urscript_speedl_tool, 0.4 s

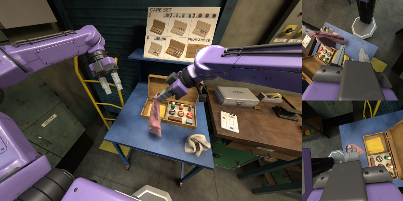R 41 285 317, -60 78 18, 28 0 96, 2. L -162 268 350, 34 81 -48, -93 35 -7, 46. Base. Camera 1412, 0 69 72, 100 0 0

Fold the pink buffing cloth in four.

speedl(in_tool([0.005, 0.004, -0.031, 0.02, -0.29, -0.02]), a=5) # right
rq_move(252) # right
speedl(in_tool([-0.031, 0.027, 0.040, 0.35, 0.11, -0.47]), a=5) # left
rq_move(130) # left
set_base([0.000, 0.000, 0.000])
